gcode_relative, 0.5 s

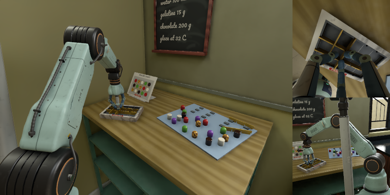R 419 383 48, 1 0 -100, 50 -86 0, 17, tips 0 -17 147, 14 8 146, -14 8 146. Base. Camera -34 -344 454, 64 67 -39, 71 -70 -3

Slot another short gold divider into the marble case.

G91 G1 X6.0 Y-10.3 Z29.5 A-0.2 B-0.8 C1.0 S23.4
M100 (thumb) 0.0 -2.1 0.0
M100 (index) 2.6 1.5 0.0
M100 (middle) -3.4 2.0 0.9
